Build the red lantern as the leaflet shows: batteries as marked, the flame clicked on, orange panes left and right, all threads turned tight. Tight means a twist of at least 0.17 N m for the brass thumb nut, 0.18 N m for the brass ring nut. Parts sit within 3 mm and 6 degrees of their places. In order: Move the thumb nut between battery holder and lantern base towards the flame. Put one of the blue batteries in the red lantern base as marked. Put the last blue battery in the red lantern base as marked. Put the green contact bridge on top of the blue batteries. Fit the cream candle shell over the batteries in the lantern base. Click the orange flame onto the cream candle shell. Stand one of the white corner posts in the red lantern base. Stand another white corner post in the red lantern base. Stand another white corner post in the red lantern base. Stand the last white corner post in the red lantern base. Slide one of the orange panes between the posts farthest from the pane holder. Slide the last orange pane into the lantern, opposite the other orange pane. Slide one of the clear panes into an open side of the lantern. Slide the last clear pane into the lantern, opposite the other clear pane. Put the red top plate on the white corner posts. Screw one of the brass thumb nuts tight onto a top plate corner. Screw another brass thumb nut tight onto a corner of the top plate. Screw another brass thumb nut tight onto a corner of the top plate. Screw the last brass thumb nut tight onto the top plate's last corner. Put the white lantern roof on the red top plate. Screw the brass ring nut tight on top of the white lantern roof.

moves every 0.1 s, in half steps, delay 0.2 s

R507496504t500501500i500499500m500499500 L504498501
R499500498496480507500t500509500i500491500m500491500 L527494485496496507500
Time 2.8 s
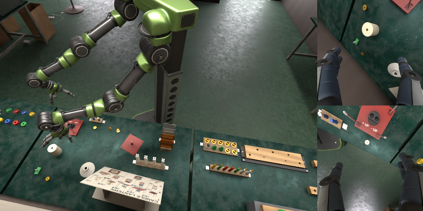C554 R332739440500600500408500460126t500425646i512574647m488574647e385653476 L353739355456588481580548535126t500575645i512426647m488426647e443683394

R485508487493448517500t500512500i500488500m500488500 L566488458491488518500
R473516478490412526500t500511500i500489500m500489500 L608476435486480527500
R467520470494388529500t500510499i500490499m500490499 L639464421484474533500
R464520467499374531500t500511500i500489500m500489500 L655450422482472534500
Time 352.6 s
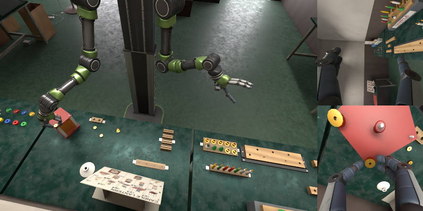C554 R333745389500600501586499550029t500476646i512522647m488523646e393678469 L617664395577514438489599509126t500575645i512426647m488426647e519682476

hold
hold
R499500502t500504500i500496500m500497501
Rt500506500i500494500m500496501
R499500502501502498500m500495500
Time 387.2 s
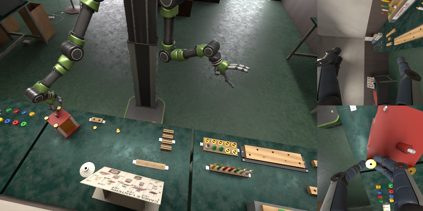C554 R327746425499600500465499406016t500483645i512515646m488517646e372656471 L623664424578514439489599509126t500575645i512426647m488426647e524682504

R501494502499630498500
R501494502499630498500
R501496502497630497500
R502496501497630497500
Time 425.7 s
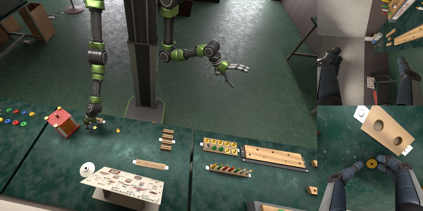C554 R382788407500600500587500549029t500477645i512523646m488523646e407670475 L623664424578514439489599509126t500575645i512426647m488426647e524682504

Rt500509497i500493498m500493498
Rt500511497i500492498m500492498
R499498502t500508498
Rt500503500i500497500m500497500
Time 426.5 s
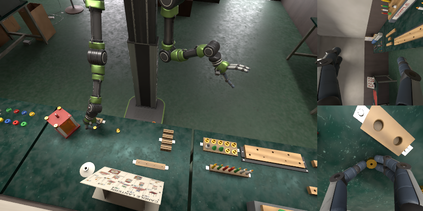C554 R382788407500600500587500549017t500484643i512518645m488518645e407670475 L623664424578514439489599509126t500575645i512426647m488426647e524682504

R494440500498502499500i500496499
R490414499
R479386494500496500500t500506499i500495499
R464368488500490500500t500506498m500495499
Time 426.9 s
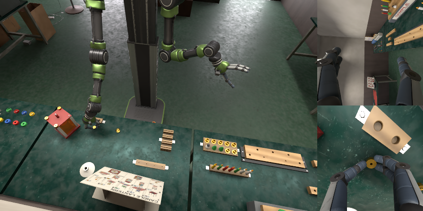C554 R382784407500600500587500549017t500484644i512517646m488518646e408673481 L623664424578514439489599509126t500575645i512426647m488426647e524682504

R440362483500484500500
R418368483500480500500
R396382493500476500500t500506498i500494498m500493498
R382394504500474500500
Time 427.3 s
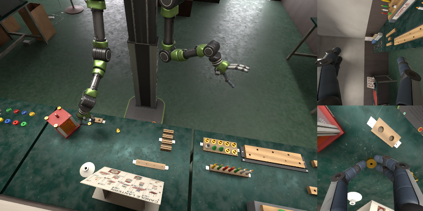C554 R377765405500600500586500552016t500484644i512517646m488518646e408678493 L623664425578514439489599509126t500575645i512426647m488426647e524682504

R381410522500474500500
R390422535499476502500
R412448539499482502500
R435472538
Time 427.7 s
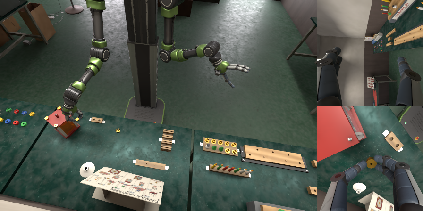C554 R360748404501600500578500562016t500484644i512517646m488517646e404678495 L623664424578514439489599509126t500575645i512426647m488426647e524682504

R461490526
hold
hold
hold
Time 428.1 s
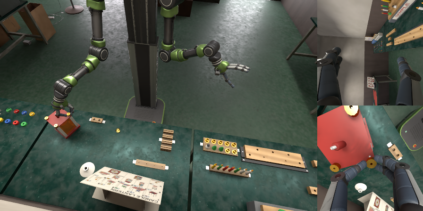C554 R349742410500600500573500568016t500484644i512517646m488517646e401679498 L623664425578514439489599509126t500575645i512426647m488426647e524682504

R499498502
hold
hold
hold
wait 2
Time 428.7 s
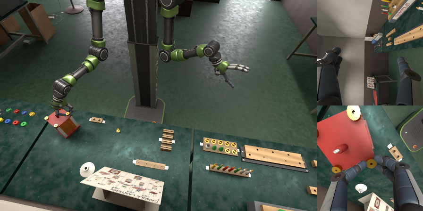C554 R347742410500600500573500568016t500484644i512517646m488517646e401679498 L623664424578514439489599509126t500575645i512426647m488426647e524682504

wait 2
R499500502
R500502500
R500506500
R500510500
R499512502
R501512502
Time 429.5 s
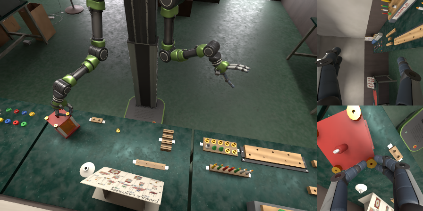C554 R347742410500600500573500568016t500484644i512517646m488517646e401679498 L623664424578514439489599509126t500575645i512426647m488426647e524682504

R501512502
R499512502
R499510502
hold
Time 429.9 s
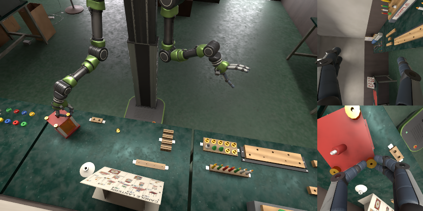C554 R348744410500600500573500568016t500484644i512517646m488517646e401679498 L623664424578514439489599509126t500575645i512426647m488426647e524682504

hold
hold
R499500502502540501500
R499498504502578501500
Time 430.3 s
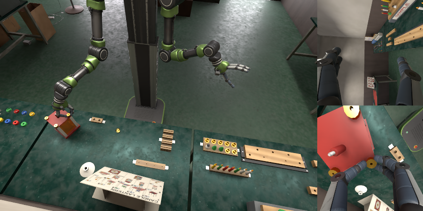C554 R347745410500600500573500568016t500484644i512517646m488517646e401679498 L623664425578514439489599509126t500575645i512426647m488426647e524682504

R499498504500610500500
R497498503499624502500
R499498504499630502500
R499498504499630502500
